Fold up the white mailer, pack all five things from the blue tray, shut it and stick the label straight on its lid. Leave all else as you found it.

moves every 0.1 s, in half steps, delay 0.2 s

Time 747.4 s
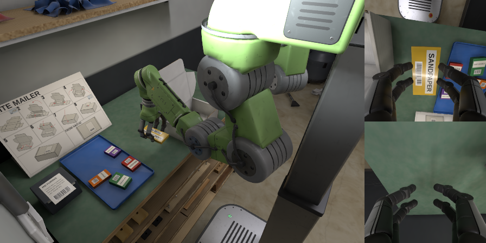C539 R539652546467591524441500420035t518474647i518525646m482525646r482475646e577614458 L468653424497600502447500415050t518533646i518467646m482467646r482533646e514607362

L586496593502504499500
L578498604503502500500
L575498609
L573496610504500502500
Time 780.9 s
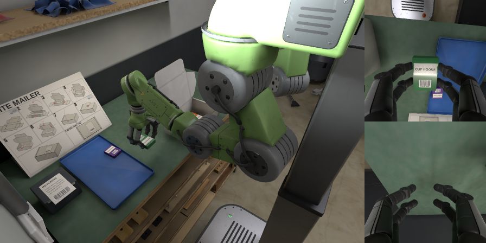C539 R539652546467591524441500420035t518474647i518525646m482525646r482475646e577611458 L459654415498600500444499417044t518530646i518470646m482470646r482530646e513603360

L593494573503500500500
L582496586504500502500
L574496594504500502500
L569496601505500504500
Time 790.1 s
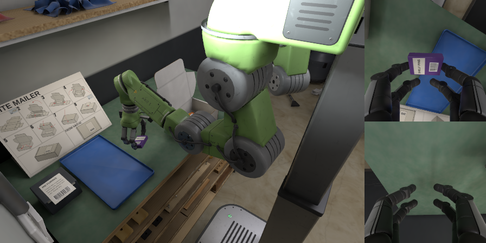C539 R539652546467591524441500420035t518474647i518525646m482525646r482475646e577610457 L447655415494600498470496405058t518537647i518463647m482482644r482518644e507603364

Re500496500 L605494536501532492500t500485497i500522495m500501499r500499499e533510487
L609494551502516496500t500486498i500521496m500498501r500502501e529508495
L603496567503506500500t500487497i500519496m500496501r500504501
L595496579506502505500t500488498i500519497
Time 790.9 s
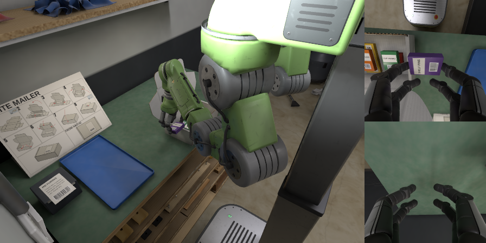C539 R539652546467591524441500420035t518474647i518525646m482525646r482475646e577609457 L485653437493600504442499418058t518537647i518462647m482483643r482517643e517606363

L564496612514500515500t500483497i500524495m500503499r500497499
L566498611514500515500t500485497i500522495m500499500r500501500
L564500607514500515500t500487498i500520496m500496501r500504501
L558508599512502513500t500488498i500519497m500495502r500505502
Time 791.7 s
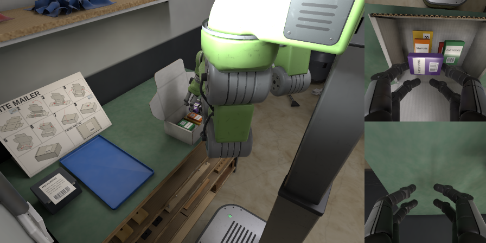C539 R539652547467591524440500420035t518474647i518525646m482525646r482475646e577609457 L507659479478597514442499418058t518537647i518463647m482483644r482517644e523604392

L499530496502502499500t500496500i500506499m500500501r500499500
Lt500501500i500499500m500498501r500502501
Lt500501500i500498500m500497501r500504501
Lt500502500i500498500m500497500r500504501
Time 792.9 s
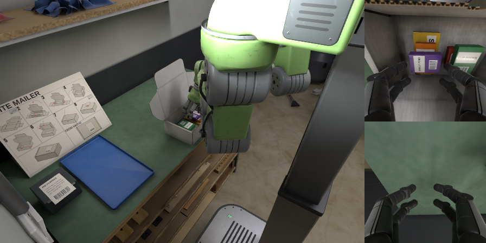C539 R539652546467591524441500420035t518474647i518525646m482525646r482475646e577609457 L507669480480597514442500419073t518544646i518456646m482460646r482540646e523607394

L489414458t500492500i500508500m500510500r500490500
L470442430t500488500i500512500m500512500r500488500
L452472406498498497500t500488500i500512500m500512500r500488500
L442486393495498494500t500490500i500511500m500505500r500495500
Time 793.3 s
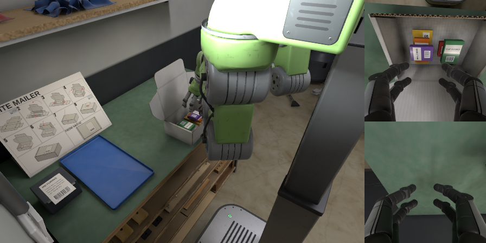C539 R539652547467591524441500420035t518474647i518525646m482525646r482475646e577609457 L506654475476595518442500419061t518538647i518461647m482464647r482536647e523605389

L437494387492500493500t500495500i500505500m500505500r500495500
L437494387492500493500t500499500i500501500m500501500r500499500
L440494387492500493500t500496499i500506499m500508499r500492499
L440492387492500493500t500499500i500502500m500502500r500498500
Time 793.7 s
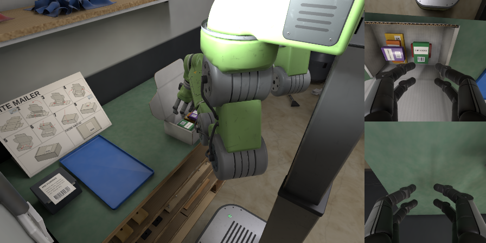C539 R539652546467591524441500420035t518474647i518525646m482525646r482475646e577609457 L494651454480597516442501419039t518527647i518472647m482472647r482528647e520607372

L440494387492500493500t500495499i500507498m500506498r500493498
L443494395494498495500t500501500i500499500m500498500r500502500
L464498429
L485498471497500500500t500502501i500498501m500497501r500503501
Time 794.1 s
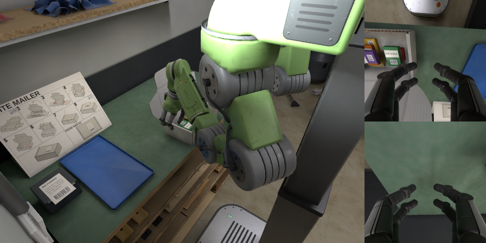C539 R539652546467591524441500420035t518474647i518525646m482525646r482475646e577609457 L482650432485598512442501419031t518524646i518477646m482477646r482522646e521607357

hold
hold
hold
B495495501
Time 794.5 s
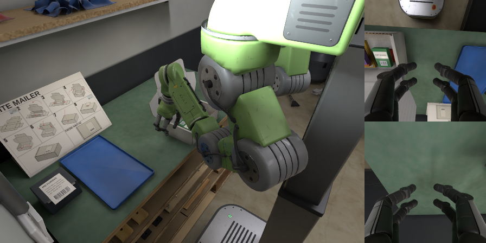C539 R539652546467591524441500420035t518474647i518525646m482525646r482475646e577609457 L479649426486598511442500419035t518526647i518475646m482475646r482525647e522607353

B486487502
B475478503
B466470503
B459463504
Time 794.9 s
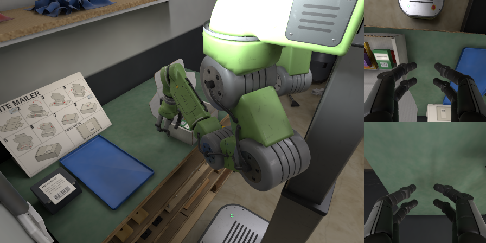C539 R542652546468591524441500419035t518474647i518525646m482525646r482475646e580609457 L482650426486598510442501418035t518526647i518475646m482475646r482525647e525606353

B453458505
B451457505
B452457505
B455459505
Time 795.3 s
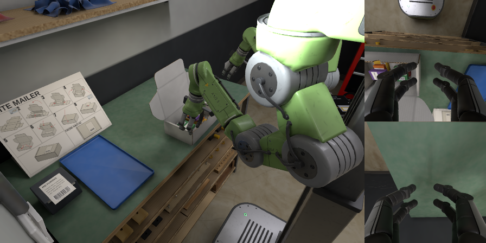C539 R565652548466591524442500419035t518474647i518525646m482525646r482475646e601609459 L507649427485598510443500418035t518526647i518475646m482475646r482525647e547606354

B459463505
B467471504
B476479502
B486487501
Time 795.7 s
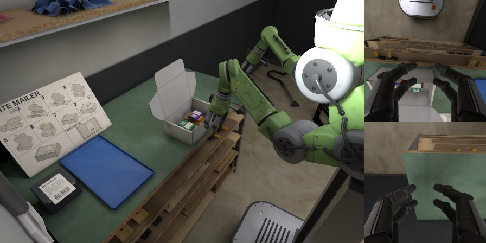C539 R587652550466591523443500418035t518474647i518525646m482525646r482475646e624609462 L530649428485598510445500417035t518526647i518475646m482475646r482525647e572607356

hold
hold
hold
hold
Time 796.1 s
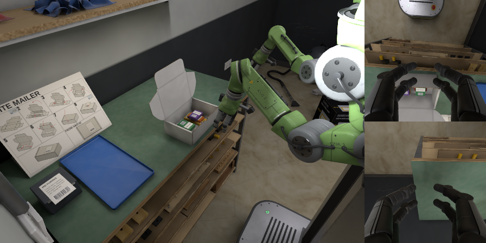C539 R593652551466591523443500418035t518474647i518525646m482525646r482475646e633609463 L537649428485598510445500417035t518526647i518475646m482475646r482525647e582607357

hold
hold
hold
hold
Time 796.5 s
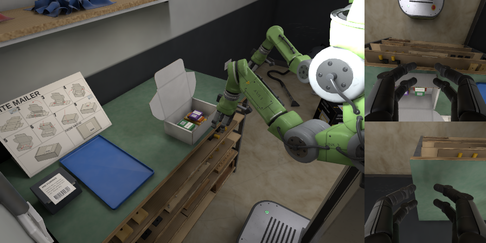C539 R592652551466591523443500418035t518474647i518525646m482525646r482475646e633609463 L536649429485598510445500417035t518526647i518475646m482475646r482525647e581607357

hold
R472490488503482498500 L448492493502500503500
R448482475504466495500 L401484489505502507500
R435478470505458494500 L376480487506502508500
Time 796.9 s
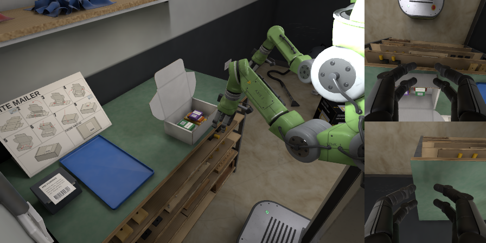C539 R592652551466591523444500417035t518474647i518525646m482525646r482475646e633609463 L536649429485598510445500417035t518526647i518475646m482475646r482525647e582607357

R435480470504458495500 L375480486507502510500
R436480472504456495500 L375480486507502510500
R436480472504456495500 L378480486507502510500
R436478472505456494500 L376478487506504513500
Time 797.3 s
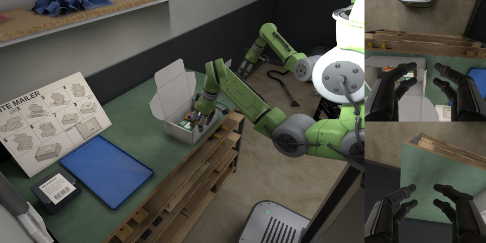C539 R579648545464592516471505405035t518474647i518525646m482525646r482475646e629607465 L510646426480597514444500417035t518526647i518475646m482475646r482525647e575607363

R435478470504458495500 L378478486506508513500
R436478472504458495500 L392478493502530510500
R436480472504458495500 L411478499500554510500
R436478472504456495500 L437480505497562510500
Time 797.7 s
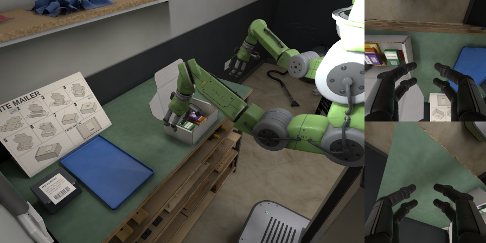C539 R565644540465593508501509400035t518474647i518525646m482525646r482475646e623604468 L485642424476595519439500420035t518526647i518475646m482475646r482525647e562606369

R436478472504456495500 L459484507496560508500
R436478472505458497500 L470484509495562506500
R438480471507458495500 L470484509495566506500
R438478471505458494500 L468484510493572505500
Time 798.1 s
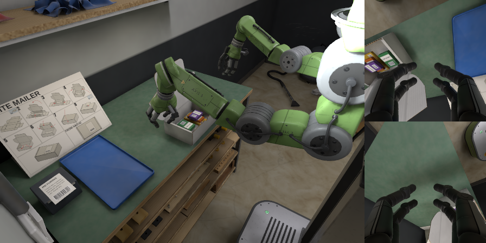C539 R551640534468595500533511406035t518474647i518525646m482525646r482475646e616600472 L473639426481595526412495453035t518526647i518475646m482475646r482525647e550603373

R435478470504458495500 L469486512492576506500
R433480471504458495500 L469484512492578506500
R434480473504458495500 L470484514492580506500
R436478472507458495500 L470482514492580506500
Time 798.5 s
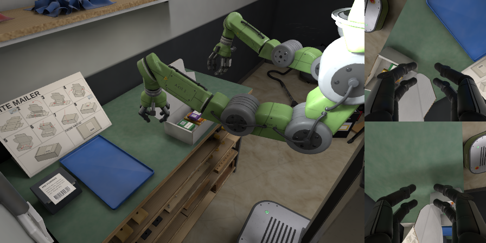C539 R538637528472596494559512420035t518474647i518525646m482525646r482475646e606594475 L466636429492596528401490504035t518526647i518475646m482475646r482525647e539598376

R442480473505460497500 L474484511493574505500
R465486481503474498500e470478506 L485488506496546505500e464482518
Re488488504 L496494501500518503500e486500508
hold
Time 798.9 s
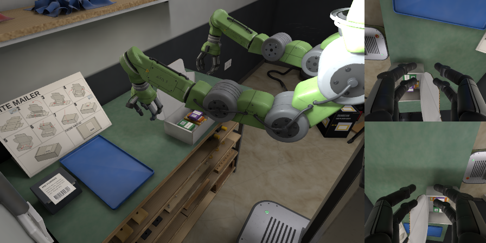C539 R525633523479597489580511441035t518474647i518525646m482525646r482475646e595587477 L460633432503597524417490555035t518526647i518475646m482475646r482525647e527589382

hold
hold
hold
hold
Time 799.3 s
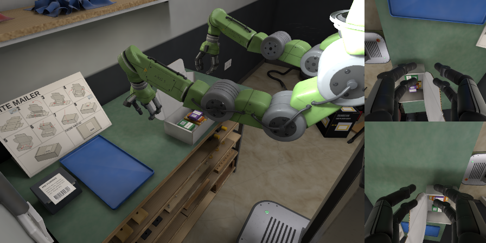C539 R525633522479597490581512443035t518474647i518525646m482525646r482475646e594586477 L460633432503597524419489558035t518526647i518475646m482475646r482525647e526589382

R502500499
hold
R504498499
hold
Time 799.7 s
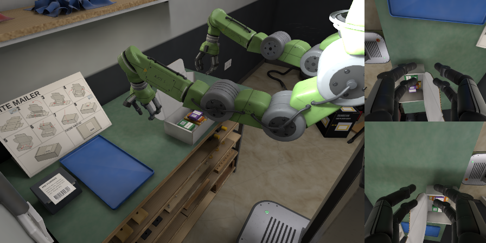C539 R525633523479597490581511443035t518474647i518525646m482525646r482475646e594586477 L460633432503597524419489557035t518526647i518475646m482475646r482525647e526589382

hold
R470504502t500505500i500495500m500496500r500505500 L485504528t500494500i500505500m500505500r500495500
R438508502r500509500 L472508557
R437506491t500505500m500496500r500504500 L485504562t500494500i500505500r500495500
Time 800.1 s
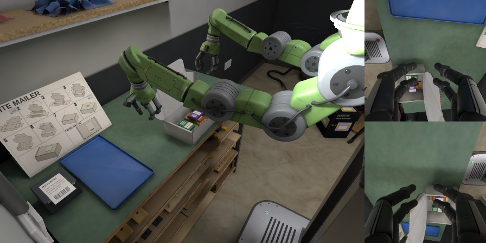C539 R525633523479597490581512443035t518474647i518525646m482525646r482475646e594586477 L460633432503597524419489557034t518525647i518475646m482475646r482525647e526589382

R459502473t500505500i500495500m500496500r500504500 L510502549t500495500i500505500m500505500r500495500
R473498458t500505500i500496500m500496500r500503500 L530498540i500505500m500504500r500495500
R479494453i500496500m500496500 L535494536502500503500t500499500i500501500m500501500r500499500
R478494455t500503499i500496499m500496499r500504499 L535494536t500493497i500508497m500508497r500492497
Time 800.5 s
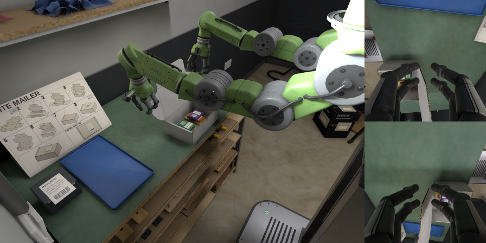C539 R513635520479597489581511443022t518481647i518519646m482520646r482481646e587582478 L458635444504597523419490558020t518518647i518481646m482481646r482519647e522585389

R477498460t500509496i500487495m500487495r500513495 L530498535t500497500i500502500m500502500r500498500
R484502477t500517493i500477490m500477490r500523490 L519500523t500496501i500503501m500503501r500496501
Rt500522489i500469483m500469483r500531483 Lt500498501i500502501m500501501
R500498497m500477487 L503500500t500495500i500498500m500504500r500496500
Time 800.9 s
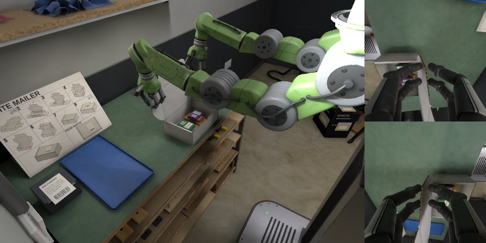C539 R508634512479597490581512443005t518489644i518510644m482511644r482489644e584583474 L464634451503597524419488558011t518513646i518486646m482485645r482514646e525586392

Lt500494500i500498500m500505500r500494500
Lt500495500r500494500
Ri500477486 Lt500496500m500499500r500495500
Lt500499499i500502499m500502499r500498499
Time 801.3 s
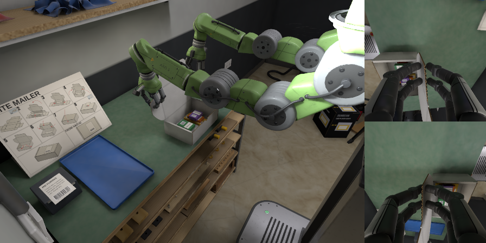C539 R507634512479597490581511442000t518493643i518506642m482506642r482492643e584583473 L464635452503597524419488558007t518507647i518484646m482488647r482510647e526586393

Lt500492496i500513495m500514494r500488494
Lt500484491i500526488m500527487r500477486
Lt500478486i500534480m500535478r500468478
Li500531482m500533479r500468478
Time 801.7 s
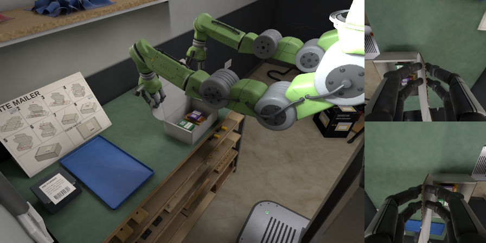C539 R507634511479597490581511443000t518493643i518506642m482506642r482493643e584583473 L464635452503597524419488558000t518503645i518487645m482490646r482505646e526586393

R505496497501506502500 L505496497500496500500m500531480
R515496487497528500500 L517494490500474497500i500529483
R528496478493552500500 L532494483501448494500
R534496469490564500500 L541494478501434492500
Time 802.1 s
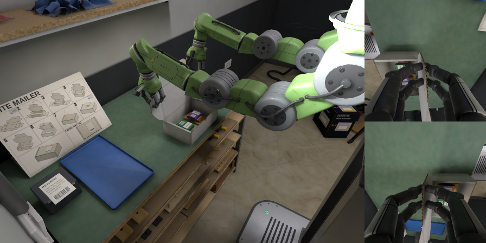C539 R508634511478597490579512440000t518493643i518506642m482506642r482493643e584583473 L465635452503597524417489555000t518502645i518489645m482492645r482505645e526586393

R533498467492568499500 L543496482503432490500
R529500465493568500500 L543498484504432492500
R526504464492568503500 L541502488505432494500
R523508464494568509500e540538460 L540504491509432499500e525510490
